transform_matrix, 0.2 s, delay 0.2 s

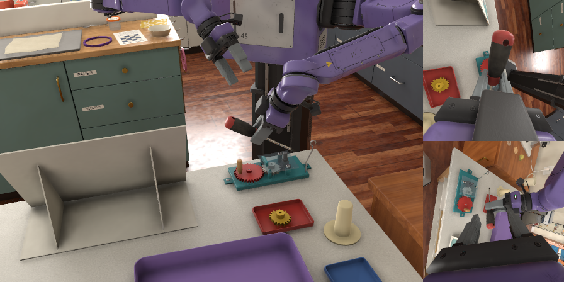R 388 31 296, 25 65 -72, 26 67 70, 60. L 457 107 168, -12 -52 -85, -92 -27 29, 27. Base. Camera 1338 429 730, -76 -39 -52, -43 90 -6
right matrix: -0.933 0.257 0.253 0.388 0.361 0.668 0.651 0.031 -0.002 0.699 -0.716 0.296; gripper: 0.060
left matrix: 0.375 -0.920 -0.116 0.457 -0.813 -0.266 -0.518 0.107 0.446 0.289 -0.847 0.168; gripper: 0.027
base: 0.000 0.000 0.000

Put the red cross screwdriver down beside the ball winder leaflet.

right matrix: -0.933 0.256 0.253 0.388 0.360 0.668 0.651 0.031 -0.003 0.699 -0.716 0.296
left matrix: 0.830 -0.551 -0.079 0.482 -0.538 -0.756 -0.372 0.095 0.145 0.352 -0.925 0.146; gripper: 0.017
